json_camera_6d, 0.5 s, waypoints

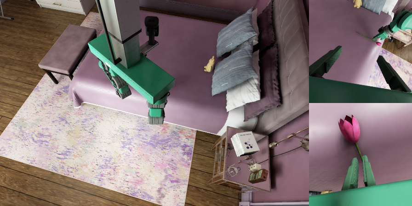R 47 -125 1934, 11 10 99, -97 -23 13, 13. L -269 -312 1786, 81 20 55, 9 88 -46, 104. Base. Camera 1648, 0 -50 -87
{"right": {"position": [0.047, -0.125, 1.934], "rotation": [-0.239, 0.968, -0.070, -0.965, -0.229, 0.127], "gripper": 0.013}, "left": {"position": [-0.269, -0.312, 1.786], "rotation": [0.577, -0.427, -0.696, 0.094, 0.881, -0.463], "gripper": 0.104}, "base": [0.000, 0.000, 0.000]}

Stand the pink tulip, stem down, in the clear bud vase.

{"right": {"position": [0.046, -0.109, 1.961], "rotation": [-0.239, 0.968, -0.073, -0.965, -0.229, 0.127], "gripper": 0.013}, "left": {"position": [-0.269, -0.312, 1.786], "rotation": [0.577, -0.427, -0.696, 0.094, 0.881, -0.463], "gripper": 0.104}, "base": [0.000, 0.000, 0.000]}
